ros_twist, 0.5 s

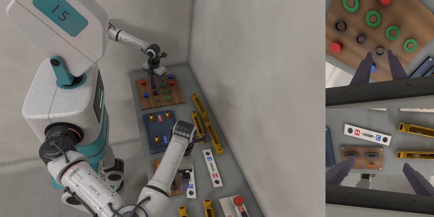R 426 -217 167, 0 0 -100, 0 -100 0, 128. L 373 414 51, 0 0 -100, 75 -66 0, 39. Base. Camera 325 -643 991, 6 68 -73, 99 -10 -2

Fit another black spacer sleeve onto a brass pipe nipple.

right_twist: {linear: {x: 0.000, y: 0.000, z: 0.000}, angular: {x: 0.00, y: 0.00, z: 0.00}}
right_gripper: {position: 0.128}
left_twist: {linear: {x: 0.001, y: 0.000, z: -0.064}, angular: {x: 0.00, y: 0.00, z: 0.00}}
left_gripper: {position: 0.039}
cmd_vel: {linear: {x: 0.000, y: 0.000}, angular: {z: 0.000}}
